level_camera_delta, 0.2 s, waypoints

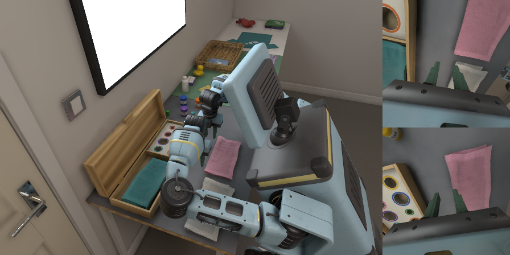R 79 812 911, 4 100 -2, 93 -4 -35, 32. L 14 812 736, 4 100 -1, 94 -4 -34, 32. Base. Camera 899, -1 64 77, 100 2 0

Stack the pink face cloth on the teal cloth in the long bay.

R522513523499500495500 L522513523499500495500 B500501500
